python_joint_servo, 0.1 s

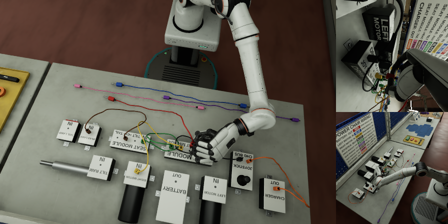R joints -30 51 71 131 -90 -99, 760 110 963, -6 -86 -50, 98 -13 12, 3, tips 26 48 154, 28 82 157, 9 64 89, -15 61 80, -31 59 72. Torso joints 505. Base. Camera 968 47 1790, -37 -6 -93, -18 98 1
arm.servo_j([-0.528, 0.899, 1.231, 2.283, -1.575, -1.731])
arm.gripper.move(0.003)
arm.move_thumb(0.026, 0.048, 0.154)
arm.move_index(0.028, 0.082, 0.157)
arm.move_middle(0.009, 0.064, 0.089)
arm.move_ring(-0.015, 0.061, 0.080)
arm.move_little(-0.031, 0.059, 0.072)
torso.move(0.505)
base.move(0.000, 0.000, 0.000)

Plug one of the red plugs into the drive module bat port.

arm.servo_j([-0.529, 0.917, 1.210, 2.296, -1.583, -1.758])
arm.gripper.move(0.000)
arm.move_thumb(0.028, 0.065, 0.147)
arm.move_index(0.029, 0.066, 0.148)
arm.move_ring(-0.014, 0.061, 0.080)
arm.move_little(-0.030, 0.059, 0.073)
